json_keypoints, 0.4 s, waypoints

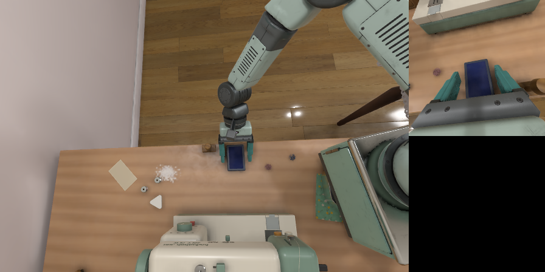R 337 -172 23, 14 73 -67, 98 -19 0, 78. Camera 386 -92 710, 6 -25 -97, -97 22 -11
{"arm": {"points": [319.7, -259.2, 103.0, 288.6, -162.2, 22.9, 384.7, -181.1, 22.6]}}

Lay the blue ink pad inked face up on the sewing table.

{"arm": {"points": [318.9, -258.0, 101.1, 308.2, -165.1, 20.5, 364.9, -177.0, 20.1]}}
